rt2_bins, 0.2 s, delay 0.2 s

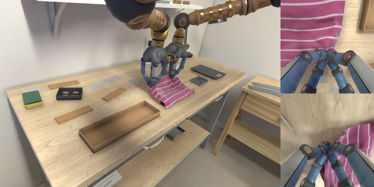R 664 -371 984, 0 0 -100, -70 71 0, 5, tips 0 -12 180, 14 2 180, -1 13 180, -15 1 179. L 659 -203 985, 0 0 -100, -70 72 0, 6, tips 0 12 180, 13 -1 181, 0 -13 181, -14 0 180. Base. Camera 161 407 1367, 59 -63 -51, -68 -72 10

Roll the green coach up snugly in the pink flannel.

0 127 128 120 128 128 128 240 128 112 131 144 127 133 128 144 133 113 128 133 126 128 120 128 128 128 241 128 143 131 146 128 133 128 111 133 112 128 133 128 128 128
